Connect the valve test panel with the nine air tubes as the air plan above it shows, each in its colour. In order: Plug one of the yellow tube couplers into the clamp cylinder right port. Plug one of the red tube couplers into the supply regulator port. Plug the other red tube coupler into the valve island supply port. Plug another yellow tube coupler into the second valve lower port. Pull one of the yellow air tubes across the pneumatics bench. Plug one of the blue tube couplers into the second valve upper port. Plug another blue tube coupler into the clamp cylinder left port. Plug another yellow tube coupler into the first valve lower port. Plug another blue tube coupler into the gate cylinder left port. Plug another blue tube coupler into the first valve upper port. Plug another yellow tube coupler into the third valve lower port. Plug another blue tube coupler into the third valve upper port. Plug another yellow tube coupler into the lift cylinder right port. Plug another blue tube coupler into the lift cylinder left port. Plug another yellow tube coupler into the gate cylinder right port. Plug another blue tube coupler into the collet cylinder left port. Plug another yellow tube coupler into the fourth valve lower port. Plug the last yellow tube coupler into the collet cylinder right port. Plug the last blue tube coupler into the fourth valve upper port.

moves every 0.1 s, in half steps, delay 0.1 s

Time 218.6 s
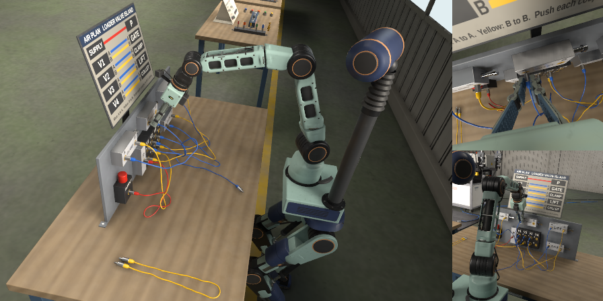C536 R453678528455589508516499599013e572603519

R470496505
R468496505
R473496504
hold
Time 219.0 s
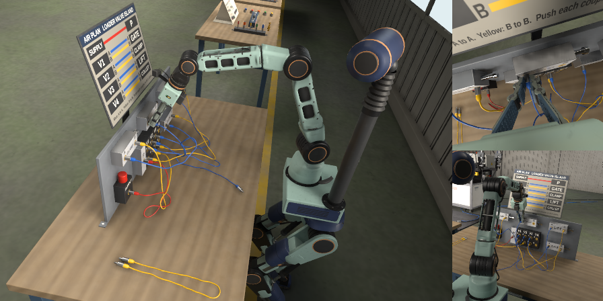C536 R451678529456590508515499599013e569604519

hold
R484498500
R491500500
R498500499
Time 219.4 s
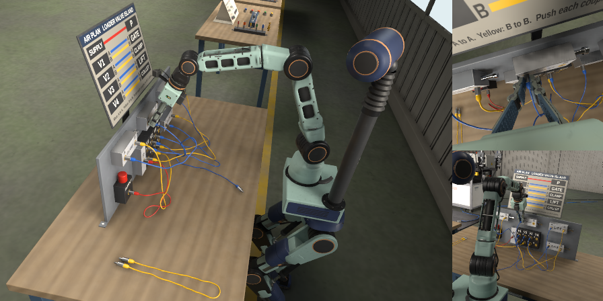C536 R451678529455589508515499599012e569604519

R503500499
R504500497
hold
hold
